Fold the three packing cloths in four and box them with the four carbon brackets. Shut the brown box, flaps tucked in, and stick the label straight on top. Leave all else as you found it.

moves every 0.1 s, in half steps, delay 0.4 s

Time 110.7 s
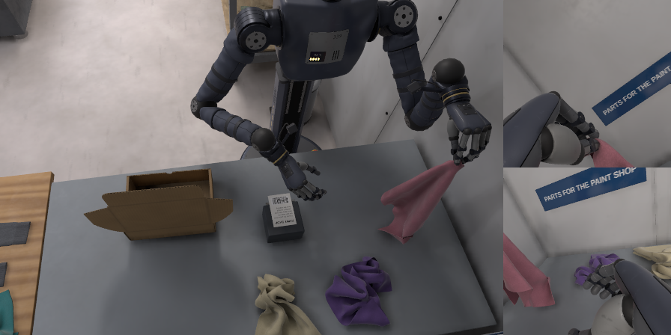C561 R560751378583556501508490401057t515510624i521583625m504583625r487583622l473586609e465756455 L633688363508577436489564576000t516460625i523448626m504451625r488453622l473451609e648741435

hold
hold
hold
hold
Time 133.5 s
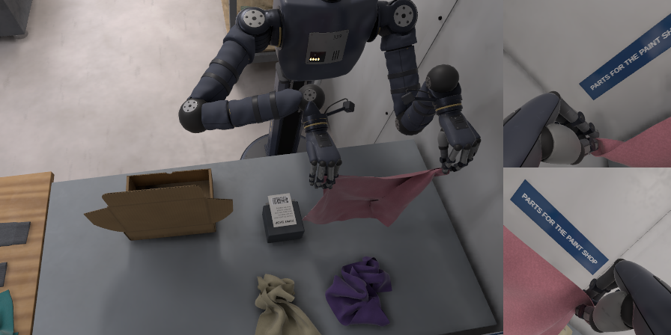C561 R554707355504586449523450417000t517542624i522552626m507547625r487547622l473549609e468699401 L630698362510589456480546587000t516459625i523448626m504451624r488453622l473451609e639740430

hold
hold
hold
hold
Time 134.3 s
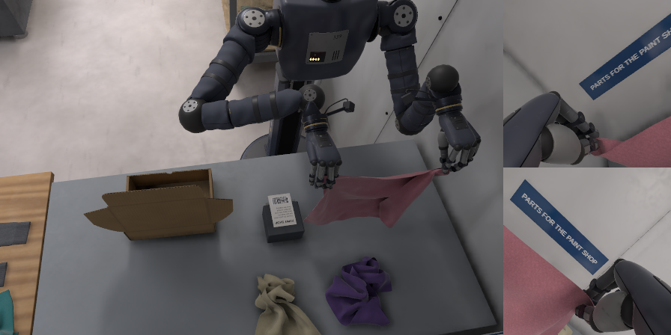C561 R554707355504586449523450417000t517542625i522552626m507547625r487547622l473549609e468699401 L630698362510589456480546587000t516459625i523448626m504451624r488453622l473451609e639740430

hold
hold
hold
hold
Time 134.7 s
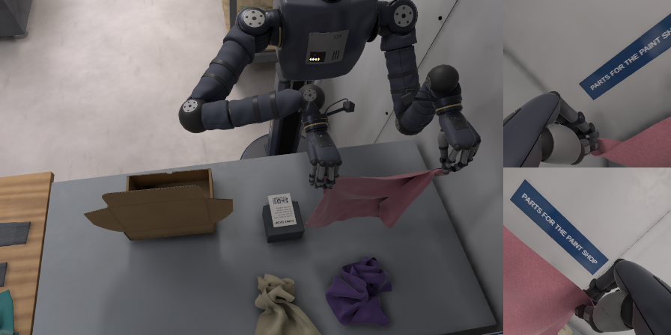C561 R554707355504586449523450417000t517542624i522552626m507547625r487547622l473549609e468699401 L630698362510589456480546587000t516459625i523448626m504451624r488453622l473451609e639740430

L502502501500496500500e507498504
R502500501 L504504502498490499500e517498506
R506502501501502503500 L507506504497484501500e523498507
R508504502 L512508503497480501500e517500506
R509504500503502504500 L513508504496476500500
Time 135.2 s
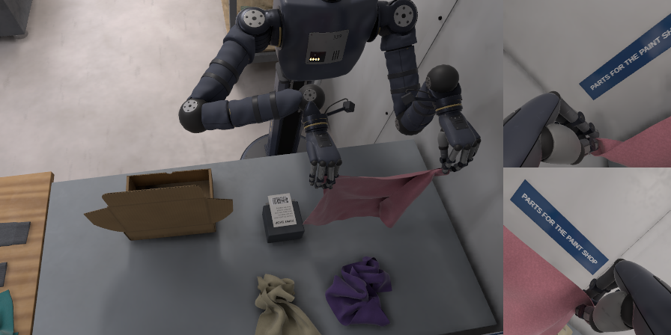C561 R554707355504586449523450417000t517542624i522552626m507547625r487547622l473549609e468699401 L630698362510589456480546587000t516459625i523448626m504451624r488453622l473451609e639740430

R507504499 L513512504496472500500
R508504502504502502500 L512512503496470500500
R508504502504502502500 L512512503494470499500
R511504501503502504500 L513512504494470499500
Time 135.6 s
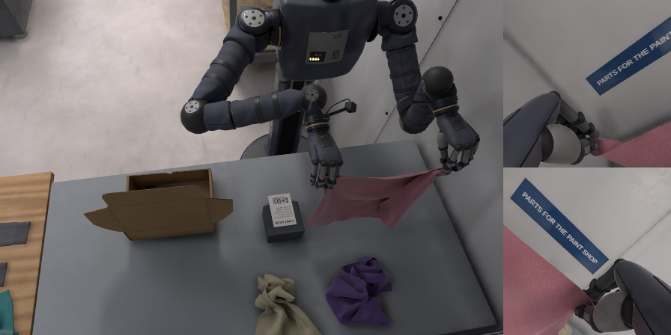C561 R555708355503586450523451416000t517542624i522552626m507547625r487547622l473549609e469699400 L632699363515588455471547583000t516459625i523448626m504451624r488453622l473451609e642739431

R511504501 L513512504496470500500
R510502503501502503500 L513510504496470500500
R508504502503504504500 L513510502496470500500
R508504502 L513512502494470499500e483506498
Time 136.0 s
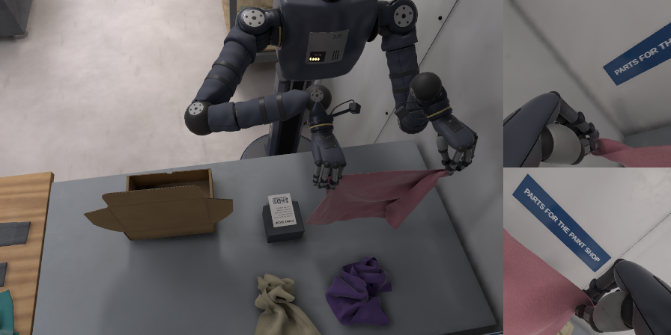C561 R557709355501588452523453415000t517542624i522552626m507547625r487547622l473549609e472699399 L635701363523587456456550575000t516459625i523448626m504451624r488453622l473451609e641741432

R509504500504502502500 L514512503494470499500e480506499
R509504500504502502500 L513512504496470500500
R509504500503502504500 L513512504496470500500
R510504503503502504500 L514512503496470500500
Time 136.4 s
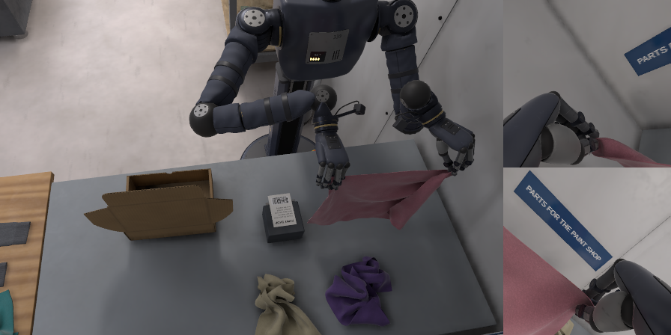C561 R559710355498588453522455414000t517542624i522552626m507547625r487547622l473549609e476698397 L639704364534585460439552560000t516459625i523448626m504451624r488453622l473451609e640742432

R508504502503502504500 L514512503496470500500
R509504500504502502500 L514510503494470499500
R509504500504502502500 L513510504494470499500e475504497
R508504502503502504500 L514510503496470500500e464506496
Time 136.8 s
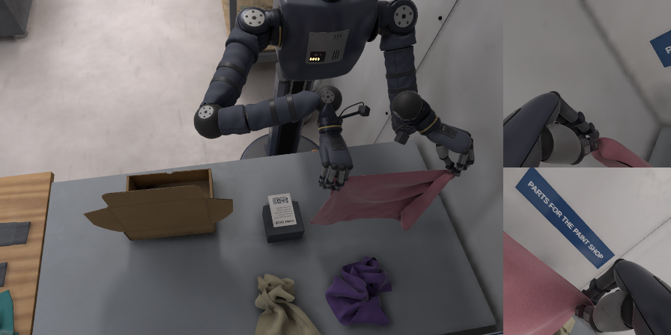C561 R561711355496589455521457412000t517542624i522552626m507547625r487547622l473549609e479698396 L642707365542583464428555543000t516459625i523448626m504451624r488453622l473451609e636743432

R508504502501502503500 L514512503496470500500e464504496
R509502500501502503500 L514512503496470500500e467502495
R509504500503504504500 L516512503496470500500e467500495
R508504502 L514510503496472500500e470498497
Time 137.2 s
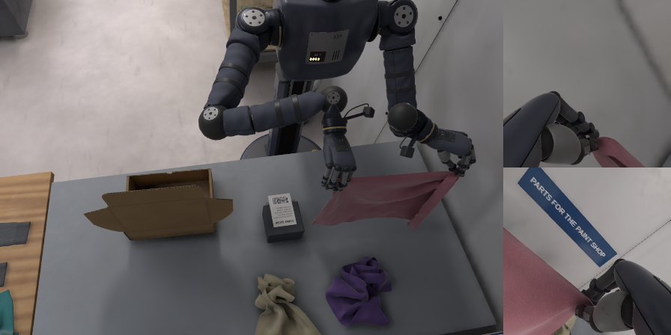C561 R563712355493590458520460411000t517542624i522552626m507547625r487547622l473549609e482698395 L645709366550582471421556524000t516459625i523448626m504451624r488453622l473451609e633743431

R508502502502502501500 L513510502496476498500e475498497
R504502502502502501500 L510508503496482498500e481500497
R502500501 L506504501496488498500e487500498
L504500500498494499500
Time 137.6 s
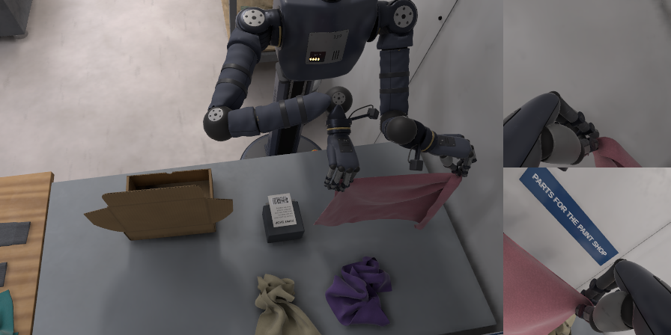C561 R564713356490591459520461410000t517542624i522552626m507547625r487547622l473549609e486698394 L648712367554582480417556504000t516459625i523448626m504451624r488453622l473451609e625743430

R500500500
hold
hold
hold
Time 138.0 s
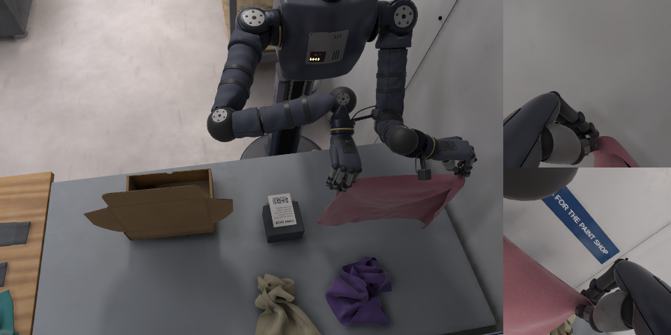C561 R566713356489591460519463409000t517542624i522552626m507547625r487547622l473549609e488698393 L650713367557581486418557491000t516460625i523448626m504451624r488453622l473451609e621743429

hold
hold
hold
hold
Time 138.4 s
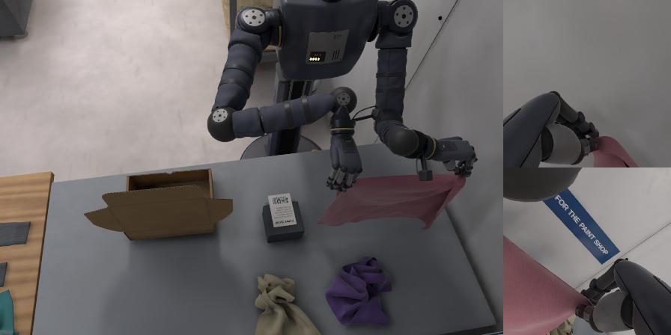C561 R566713356489591460519463409000t517542624i522552626m507547625r487547622l473549609e488698393 L651713367557581486418557490000t516460625i523448626m504451624r488453622l473451609e621742429

hold
hold
hold
hold
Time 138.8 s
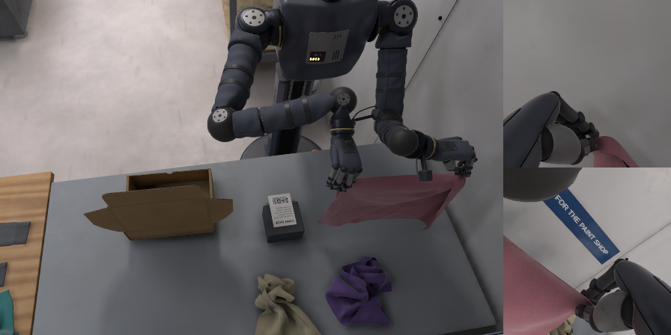C561 R566713356489591460519463409000t517542624i522552626m507547625r487547622l473549609e488698393 L651713367557581486418557490000t516460625i523448626m504451624r488453622l473451609e621742429

hold
hold
hold
hold
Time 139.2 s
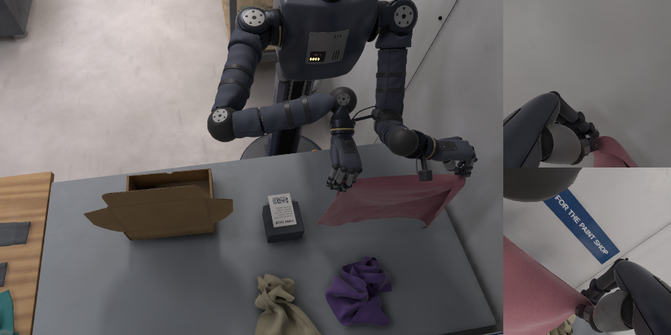C561 R566713356489591460519463409000t517542624i522552626m507547625r487547622l473549609e488698393 L651713367557581486418557490000t516460625i523448626m504451624r488453622l473451609e621742429

R499506502502496501500 L502508501501502503500
R499514502503492499500 L502516501499502506500
R500524500504486495500 L501526503500504509500
R500534500505482494500 L499534502501504512500e502514514
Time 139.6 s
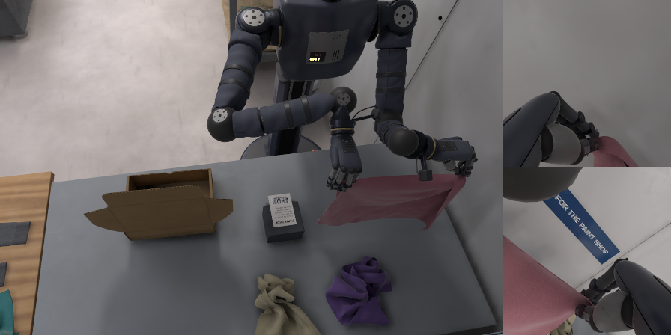C561 R566713356489591460519463409000t517542624i522552626m507547625r487547622l473549609e488698393 L651713367557581486418557490000t516460625i523448626m504451624r488453622l473451609e621742429

R498542504505480494500 L499542502500506513500e504516515
R499548506505480494500 L500544504499506515500e504520520
R501548512505480494500 L501546512500506513500e501524525
R498546517505480494500 L500546518500504513500e502526528
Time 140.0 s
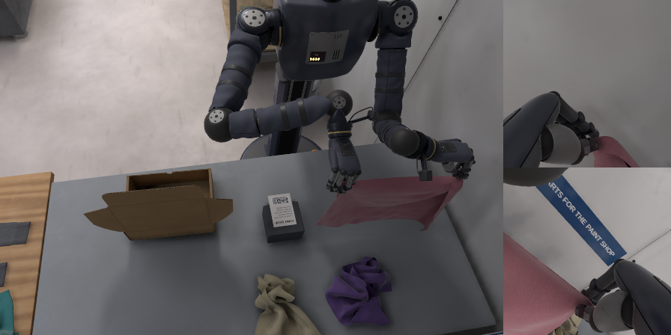C561 R566717356494592462525464410000t517542624i522552626m507547625r487547622l473549609e485700394 L651718368553584485415552492000t516459625i523448626m504451624r488453622l473451609e620744430

R496544522505486494500 L498544523500502509500e500526531
R496544527506490496500 L496542527501502507500e499526533
R496542527505494498500 L495540529500502504500e500526536
R495540529505494498500 L497540530500500504500e500526536
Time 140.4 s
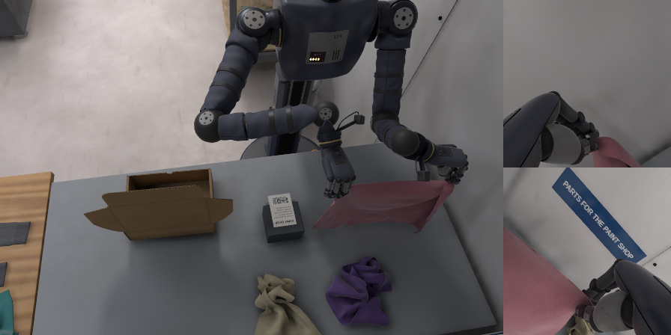C561 R567726357501594465534466412000t517542624i522552626m507547625r487547622l473549609e478706398 L650726369545588483411544495000t516459625i523448626m504451624r488453622l473451609e621748434

R497538530506496496500 L497540530500500504500e499526538
R496540531505496498500 L497540530500500504500
R494540530505496498500e484514514 L496540531500500504500
R494540530505494498500 L496540531500500504500
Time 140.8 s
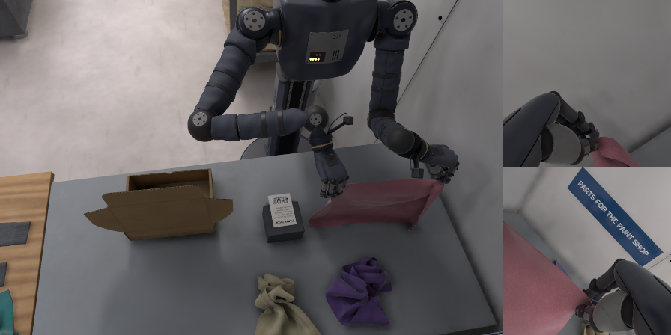C561 R566735362507595469540469414000t517542624i522552626m507547625r487547622l473549609e472710402 L649735374539590483408539497000t516459625i523448626m504451624r488453622l473451609e621754442

R494540530505494498500 L496538531500500504500
R494540530507496499500 L496538531503502504500
R496538531505496498500 L496538531501502503500
R496536531504498500500 L496538531
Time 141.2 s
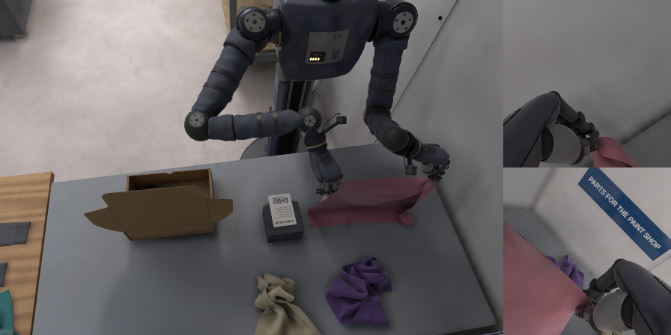C561 R565744369509596473542471414000t517542624i522552626m507547625r487547622l473549609e469714405 L648744380536592482407536497000t516459625i523448626m504451624r488453622l473451609e620759450

R495538533504498502500 L495538533
R495538533504498502500 L497538534
R495536533504500502500e496514509 L497536534
R495536533504500502500 L495536533
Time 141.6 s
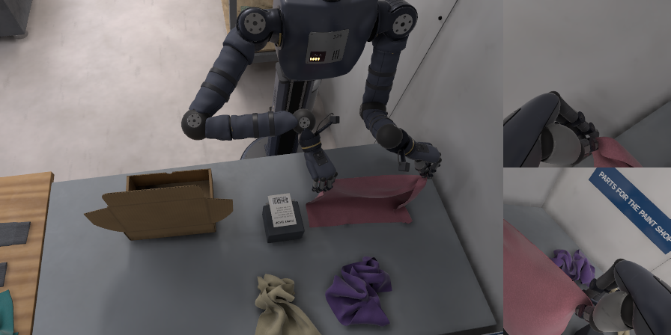C561 R564753376512597477545474415000t517542624i522552626m507547625r487547622l473549609e466718408 L647753388533593482406534498000t516459625i523448626m504451624r488453622l473451609e620763459

R495536533504500502500 L494536535e504510546
R494536535505500503500 L494538535e506508547
R496534536 L496536536
R496536536504500502500 L496536536
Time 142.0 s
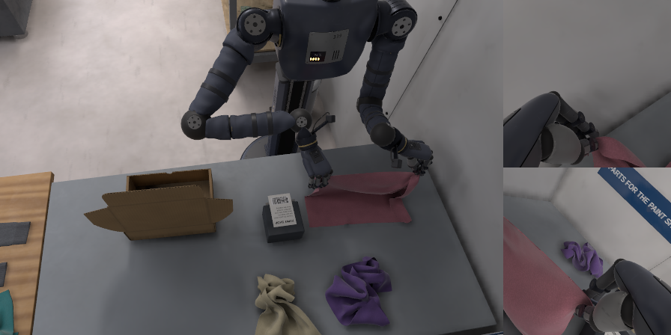C561 R563761383510597480546477414000t517542624i522552626m507547625r487547622l473549609e465722411 L646761395534593482406534498000t516459625i523448626m504451624r488453622l473451609e619767470

R496536536505500503500 L496534536
R496534536505500503500 L494534535
R495532538505500503500 L493534537
R495530538 L494532539
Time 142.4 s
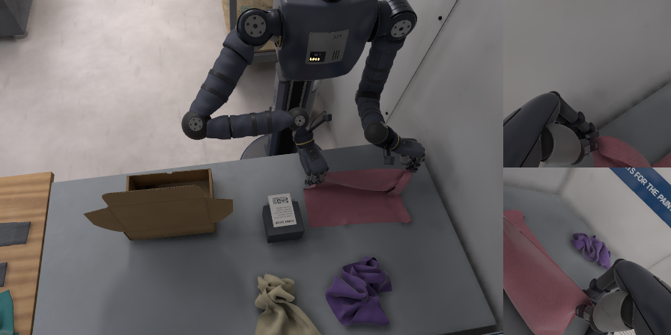C561 R562768390509598482546480413000t517542624i522552626m507547625r487547622l473549609e465727414 L645768401533593482406534498000t516459625i523448626m504451624r488453622l473451609e620769480

R494530539504498502500 L496530540
R493530541505498503500e501512512 L495528542
R494528539505500504500 L493528541
R494526539505500504500 L493528541e508492548
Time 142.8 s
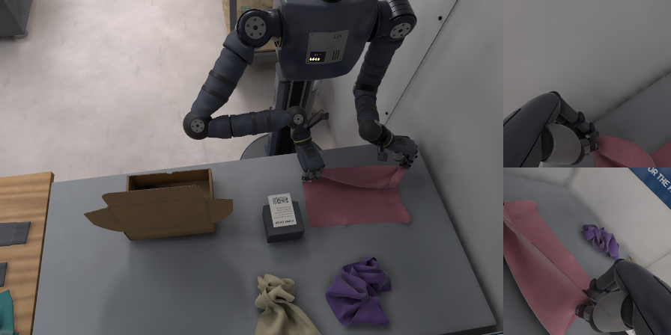C561 R561776399507599486546484413000t517542624i522552626m507547625r487547622l473549609e465731417 L644776410534593482406534498000t516459625i523448626m504451624r488453622l473451609e619769491

R495524538505500503500 L495526538
R496520531505500503500 L495522533
R497516525 L497516525
R498512517 L498510517
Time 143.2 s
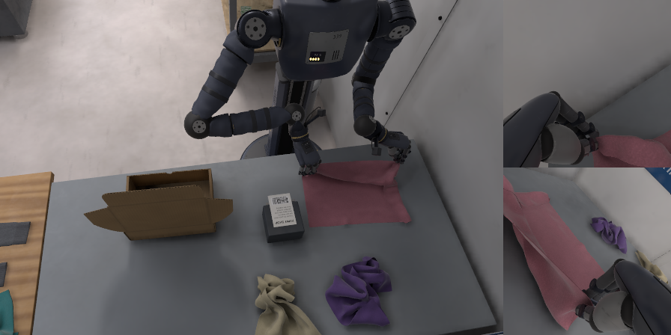C561 R560782407505599489547488412000t517542624i522552626m507547625r487547622l473549609e465735420 L643782419534593482406534498000t516459625i523448626m504451624r488453622l473451609e619769502

R498506508502500501500
L499502502
hold
hold
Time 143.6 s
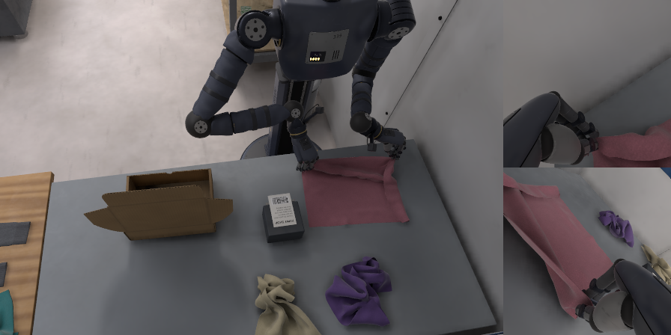C561 R559786414504600492547491412000t517542624i522552626m507547625r487547622l473549609e465738423 L642787425534593482406534498000t516459625i523448626m504451624r488453622l473451609e620767510

R501502503500502500500 L501502503
R501506507498504499500 L499506506
R499510511496506498500 L500508509
R499512511495510497500 L498510513
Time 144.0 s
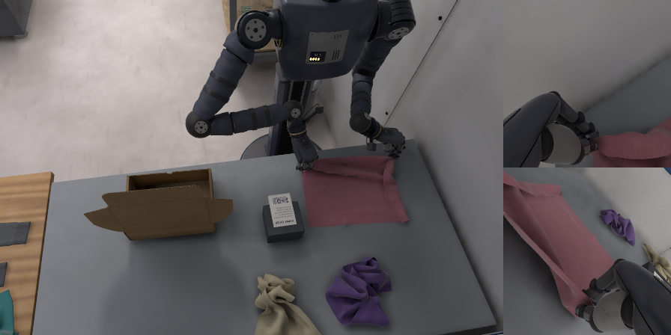C561 R558787414504600492547492412000t517542624i522552626m507547625r487547622l473549609e465738424 L642787426533593482406534498000t516459625i523448626m504451624r488453622l473451609e620767511

R500514513495512497500 L499514515
R498516517493514496500 L498516517
R498516517493514496500 L499514515
R500514513495512497500e512518512 L498512513
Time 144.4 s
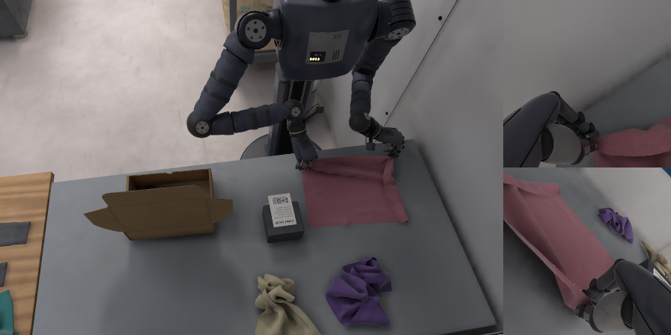C561 R558788416504599490543490410000t517542624i522552626m507547625r487547622l473549609e466740425 L642788427533593482406534498000t516459625i523448626m504451624r488453622l473451609e620766512

R500510509496508498500 L498510508
R501508507498506499500 L499508506
hold
hold
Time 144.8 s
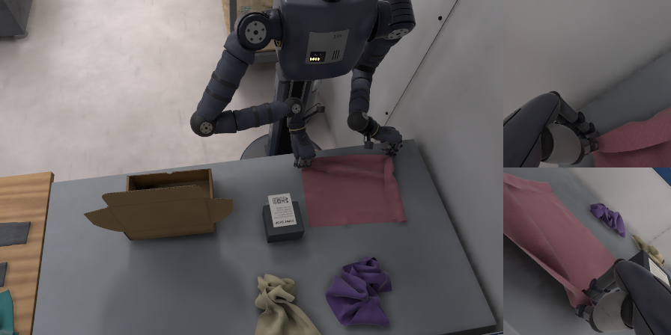C561 R558791419505599485534484407000t517542624i522552626m507547625r487547622l473549609e468745430 L642791430534593482406534498000t516459625i523448626m504451624r488453622l473451609e621765516

hold
hold
Lt503470485i496518492m501504497r500497500l499497501
Lt501491495i498501498m500491500r499487501l498489501
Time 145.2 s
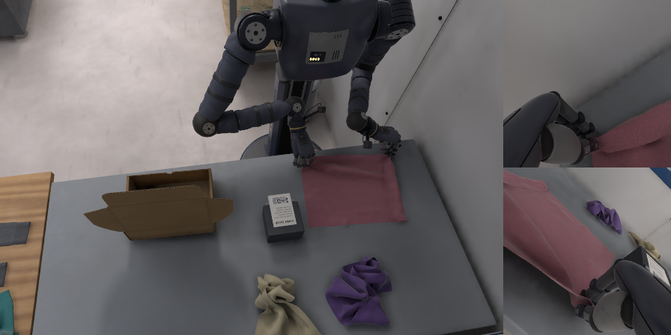C561 R558793420505599484530483406000t517542624i522552626m507547625r487547622l473549609e469747431 L641793431533593482406534498000t516459625i523448626m504451624r488453622l473451609e621765518

Lt499515500i499483501m500479502r499478500l499478501
Lt498522500i498484499m500482501r500478500l501477499
Lt499525501i498480499m500485501
Lt500513500i498489499m500491500r501492499
Lt500503500i499495500m500495500l500497500
Lt500501500
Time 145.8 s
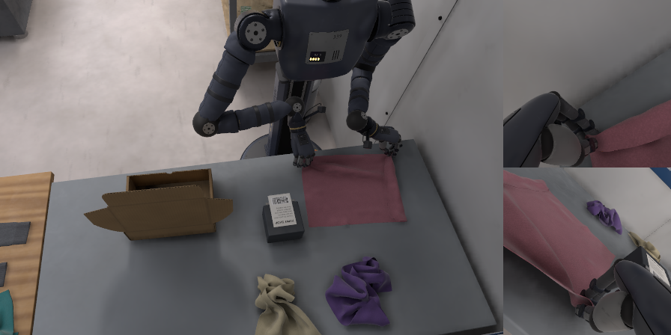C561 R558793420505599484530483406000t517542624i522552626m507547625r487547622l473549609e469747431 L641793431533593482406534498000t516458624i523446626m504446624r487446622l471444610e621765518

Lr500499500l500499500
hold
hold
hold
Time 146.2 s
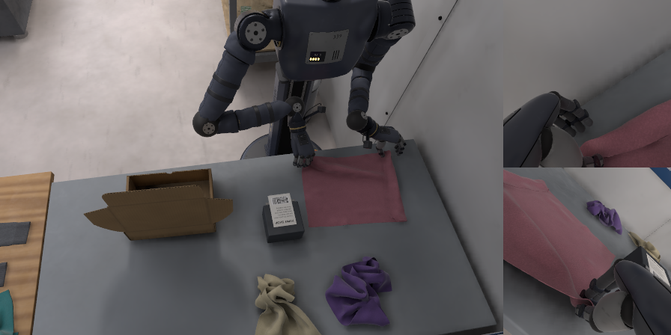C561 R558793420505599484530483406000t517542624i522552626m507547625r487547622l473549609e469747431 L641793431533593482406534498040t515480624i521425626m504426625r488426621l472424609e621765518

hold
Lt501501500
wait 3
L501488498501502503500
L502476496505506504500
L501458494506512505500e517502493
L501444489508518506500t499500500e522504486
L502434477510520507500e518510467
L503432466512522508500e517514448
